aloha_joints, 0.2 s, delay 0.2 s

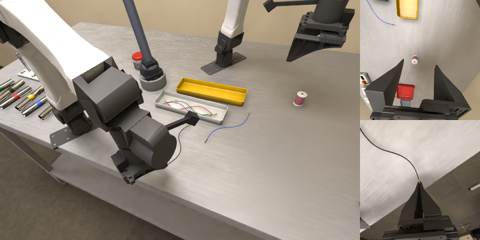R joints 19 12 108 57 90 104, 365 -147 48, 4 1 -100, 99 10 4, 2. L joints -5 9 85 86 89 24, 328 304 167, 0 -2 -100, -48 88 -2, 75. Camera 619 -213 478, -61 30 -74, 52 85 -9
[-0.094, 0.150, 1.482, 1.510, 1.553, 0.411, 1.00, 0.339, 0.214, 1.883, 1.002, 1.570, 1.813, 0.03]

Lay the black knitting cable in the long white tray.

[-0.094, 0.150, 1.482, 1.510, 1.553, 0.411, 1.00, 0.421, 0.190, 1.598, 1.281, 1.573, 1.758, 0.00]
